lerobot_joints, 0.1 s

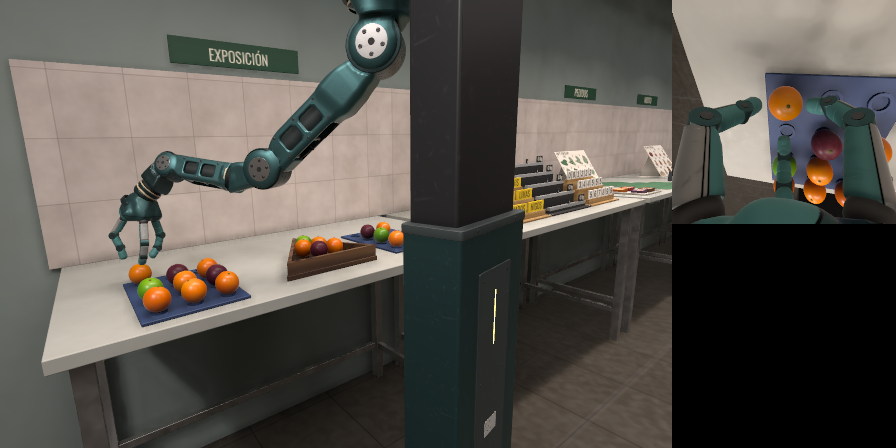R joints -31 42 57 22 -56 153, 586 351 86, 7 14 -99, -60 -79 -15, 59, tips 0 -38 153, 33 19 153, -33 19 153. Torso joints 738. Base. Camera -437 603 323, 72 -66 -19, -68 -73 -4
{"j1.pos": -30.5, "j2.pos": 42.4, "j3.pos": 57.4, "j4.pos": 21.6, "j5.pos": -55.8, "j6.pos": 153.3, "grip.pos": 40, "thumb_x.pos": 0.0, "thumb_y.pos": -38.3, "thumb_z.pos": 152.7, "index_x.pos": 32.6, "index_y.pos": 18.8, "index_z.pos": 152.5, "middle_x.pos": -32.6, "middle_y.pos": 18.8, "middle_z.pos": 152.7, "t1.pos": 737.5, "forward.pos": 0.0, "left.pos": 0.0, "turn_left.pos": 0.0}

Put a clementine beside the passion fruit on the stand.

{"j1.pos": -30.5, "j2.pos": 42.6, "j3.pos": 55.4, "j4.pos": 22.1, "j5.pos": -54.0, "j6.pos": 152.4, "grip.pos": 40, "thumb_x.pos": 0.0, "thumb_y.pos": -38.3, "thumb_z.pos": 152.8, "index_x.pos": 33.0, "index_y.pos": 18.3, "index_z.pos": 152.6, "middle_x.pos": -32.3, "middle_y.pos": 19.1, "middle_z.pos": 152.8, "t1.pos": 737.5, "forward.pos": 0.0, "left.pos": 0.0, "turn_left.pos": 0.0}
